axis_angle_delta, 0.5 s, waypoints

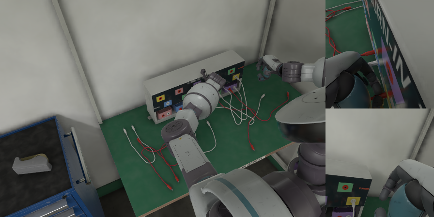R 684 -456 243, 43 10 -90, 82 -47 34, 7, tips 24 39 133, 26 78 135, 9 55 93. L 809 -179 43, 37 -37 -85, 4 -91 41, 0, tips 24 -46 134, 29 -69 137, 9 -56 79. Base. Camera -124 405 1190, 64 -25 -73, -43 -90 -8

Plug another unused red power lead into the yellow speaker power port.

right position: 0.0 0.0 0.0; gripper: 0.7; thumb: 0.0 0.0 0.0; index: 0.0 0.0 0.0; middle: 0.0 0.0 0.0
left position: 0.6 0.1 0.1; rotation: 0.44 -0.64 -0.63 0.7; thumb: 0.1 0.1 0.0; index: 0.0 -0.1 0.0; middle: 0.0 0.0 0.0
